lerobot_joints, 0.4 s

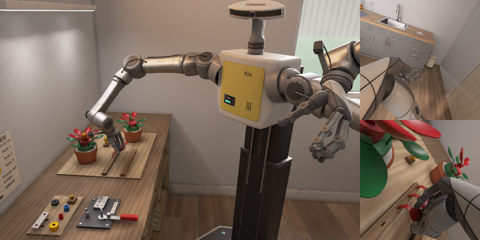R joints 60 72 -101 74 -92 80 -49, 436 -545 72, -22 22 -95, -53 -85 -7, 15, tips 15 31 136, 26 75 136, 6 48 125, -11 67 132. L joints 1 75 49 130 -113 100 -72, 457 451 547, 68 -37 -63, -37 -92 13, 104, tips 9 10 133, 25 -112 135, 6 -113 135, -11 -113 131. Torso joints 832. Base. Camera 986 729 785, -56 -74 -37, -80 60 2
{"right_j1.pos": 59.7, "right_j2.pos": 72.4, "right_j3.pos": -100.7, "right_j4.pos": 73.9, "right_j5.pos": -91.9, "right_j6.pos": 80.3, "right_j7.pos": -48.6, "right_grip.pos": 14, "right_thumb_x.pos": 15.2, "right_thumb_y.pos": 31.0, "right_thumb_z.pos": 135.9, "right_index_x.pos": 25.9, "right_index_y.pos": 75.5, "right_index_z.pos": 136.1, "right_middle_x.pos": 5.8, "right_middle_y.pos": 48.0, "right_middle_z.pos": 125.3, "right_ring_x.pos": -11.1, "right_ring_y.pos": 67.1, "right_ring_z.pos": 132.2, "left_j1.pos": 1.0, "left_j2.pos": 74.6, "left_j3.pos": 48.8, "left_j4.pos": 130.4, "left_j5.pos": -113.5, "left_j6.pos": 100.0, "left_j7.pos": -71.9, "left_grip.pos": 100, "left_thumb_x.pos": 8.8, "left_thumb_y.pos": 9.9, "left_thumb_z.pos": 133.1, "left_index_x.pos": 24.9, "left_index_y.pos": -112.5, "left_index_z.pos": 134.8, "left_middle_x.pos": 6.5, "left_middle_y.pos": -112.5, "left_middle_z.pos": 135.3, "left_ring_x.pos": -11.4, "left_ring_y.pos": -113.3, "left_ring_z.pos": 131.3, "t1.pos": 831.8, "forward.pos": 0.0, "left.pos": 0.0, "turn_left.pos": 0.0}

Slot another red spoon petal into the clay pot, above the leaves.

{"right_j1.pos": 62.4, "right_j2.pos": 76.2, "right_j3.pos": -99.9, "right_j4.pos": 77.7, "right_j5.pos": -90.9, "right_j6.pos": 83.9, "right_j7.pos": -47.5, "right_grip.pos": 0, "right_thumb_x.pos": 16.1, "right_thumb_y.pos": 38.4, "right_thumb_z.pos": 134.6, "right_index_x.pos": 25.1, "right_index_y.pos": 72.3, "right_index_z.pos": 135.7, "right_middle_x.pos": 5.8, "right_middle_y.pos": 48.0, "right_middle_z.pos": 125.3, "right_ring_x.pos": -11.4, "right_ring_y.pos": 65.6, "right_ring_z.pos": 131.6, "left_j1.pos": 1.0, "left_j2.pos": 74.6, "left_j3.pos": 48.8, "left_j4.pos": 130.4, "left_j5.pos": -113.5, "left_j6.pos": 100.0, "left_j7.pos": -71.9, "left_grip.pos": 100, "left_thumb_x.pos": 8.8, "left_thumb_y.pos": 9.9, "left_thumb_z.pos": 133.1, "left_index_x.pos": 24.9, "left_index_y.pos": -112.5, "left_index_z.pos": 134.8, "left_middle_x.pos": 6.5, "left_middle_y.pos": -112.5, "left_middle_z.pos": 135.3, "left_ring_x.pos": -11.4, "left_ring_y.pos": -113.3, "left_ring_z.pos": 131.3, "t1.pos": 831.8, "forward.pos": -0.1, "left.pos": 0.1, "turn_left.pos": 0.0}
